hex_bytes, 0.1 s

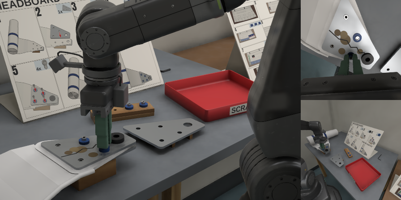R -85 452 841, 0 100 0, 22 0 98, 10. Base. Camera 530, 0 40 92, 100 -1 0

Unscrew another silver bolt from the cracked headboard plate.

800800800800800800BF4800800800
